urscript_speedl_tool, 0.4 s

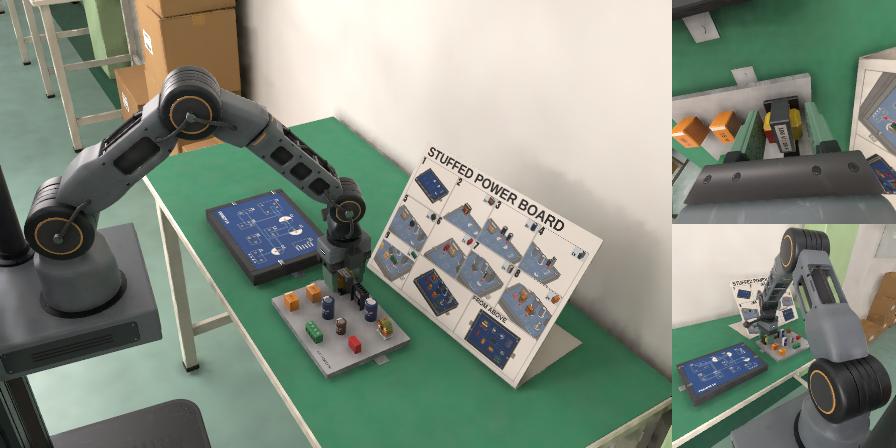R 28 864 1030, 1 100 0, 86 -1 51, 49. Base. Camera 1703, 1 58 82, 100 -1 0

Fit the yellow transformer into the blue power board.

speedl(in_tool([0.000, -0.001, 0.004, 0.00, 0.00, 0.00]), a=5)
rq_move(230)
set_base([0.000, 0.000, 0.000])
